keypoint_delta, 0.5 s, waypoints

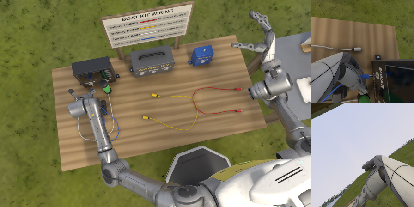R 324 727 476, -83 8 55, 48 -38 79, 104, tips 9 -10 133, 25 112 135, 7 113 135, -11 113 131. L -352 1217 394, 42 52 74, 61 -77 20, 2, tips 17 -36 122, 19 -61 123, 7 -48 67, -11 -47 60. Base. Camera 1257, 0 97 26, 100 0 0

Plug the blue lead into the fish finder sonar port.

R500500500501500500501500500 L498500512496503498502496500t501486495i502513493m500499499r500500500
